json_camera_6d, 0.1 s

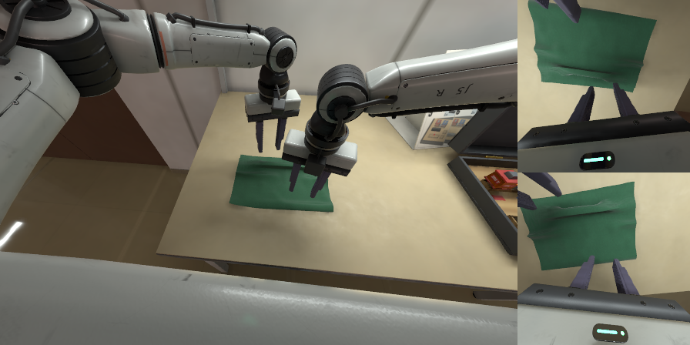R 116 43 451, 1 58 81, 94 27 -20, 44. L 32 -82 539, 0 58 81, -98 16 -12, 45. Base. Head 6 54. Camera 1267, 0 -58 -81
{"right": {"position": [0.116, 0.043, 0.451], "rotation": [0.341, -0.765, 0.547, 0.940, 0.274, -0.203], "gripper": 0.044}, "left": {"position": [0.032, -0.082, 0.539], "rotation": [0.201, 0.799, -0.567, -0.980, 0.161, -0.120], "gripper": 0.045}, "base": [0.000, 0.000, 0.000], "head": [0.099, 0.950]}

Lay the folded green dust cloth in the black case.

{"right": {"position": [0.095, 0.045, 0.453], "rotation": [0.226, -0.791, 0.568, 0.974, 0.183, -0.132], "gripper": 0.044}, "left": {"position": [0.049, -0.077, 0.540], "rotation": [0.090, 0.812, -0.577, -0.996, 0.071, -0.056], "gripper": 0.045}, "base": [0.000, 0.000, 0.000], "head": [0.100, 0.950]}
